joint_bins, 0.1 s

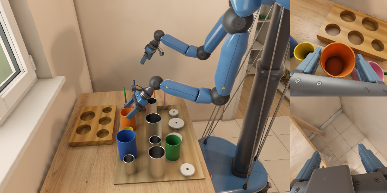R joints 0 21 93 0 -85 8, 659 -215 930, 49 0 -87, -12 -99 -6, 94. L joints 7 -3 107 -22 -63 -150, 551 345 881, 61 41 -68, 55 -83 0, 81. Torso joints 689. Base. Camera 95 1162 1587, 33 -77 -55, -93 -36 -5

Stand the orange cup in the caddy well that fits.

128 128 128 128 128 128 255 128 128 130 128 126 127 193 128 128 128 128
